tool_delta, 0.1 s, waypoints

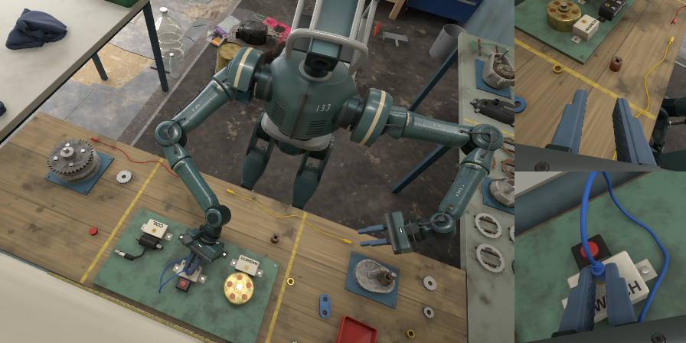R -119 972 200, -41 68 -61, -82 2 57, 12. L 404 821 271, -83 56 0, 0 0 100, 26. Base. Camera 1039, 9 86 51, 99 -10 0

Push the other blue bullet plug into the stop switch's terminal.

R497501500500495501513 L501499501500500500500 B500500500
